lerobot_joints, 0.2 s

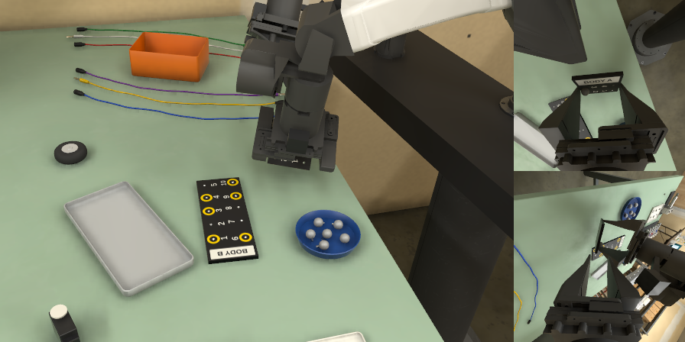R joints 21 7 114 23 70 45, 402 -77 132, 40 52 -76, 17 77 62, 30. L joints 30 44 69 60 76 92, 431 -15 60, -3 -26 -96, -88 47 -10, 69. Camera 776 644 563, -32 -73 -60, -93 38 3
{"right_j1.pos": 20.7, "right_j2.pos": 6.7, "right_j3.pos": 113.7, "right_j4.pos": 23.5, "right_j5.pos": 69.8, "right_j6.pos": 45.4, "right_grip.pos": 40, "left_j1.pos": 30.4, "left_j2.pos": 44.2, "left_j3.pos": 69.1, "left_j4.pos": 60.4, "left_j5.pos": 76.0, "left_j6.pos": 92.5, "left_grip.pos": 92}

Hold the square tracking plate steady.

{"right_j1.pos": 22.0, "right_j2.pos": 10.0, "right_j3.pos": 113.4, "right_j4.pos": 20.4, "right_j5.pos": 70.8, "right_j6.pos": 45.3, "right_grip.pos": 40, "left_j1.pos": 31.3, "left_j2.pos": 42.6, "left_j3.pos": 70.5, "left_j4.pos": 61.6, "left_j5.pos": 77.3, "left_j6.pos": 104.8, "left_grip.pos": 86}
